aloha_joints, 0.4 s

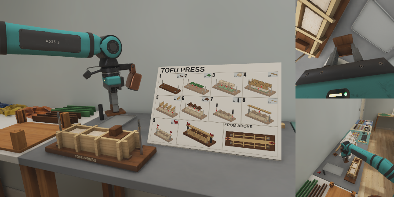R joints 14 2 95 0 82 16, 665 -147 980, 1 0 -100, 50 87 0, 39. Base. Camera 126 -773 1185, 75 63 -22, 63 -77 -7
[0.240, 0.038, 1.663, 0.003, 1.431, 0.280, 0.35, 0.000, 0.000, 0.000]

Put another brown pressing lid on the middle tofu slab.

[0.293, -0.064, 1.755, -0.003, 1.448, 0.687, 0.28, 0.000, 0.000, 0.000]
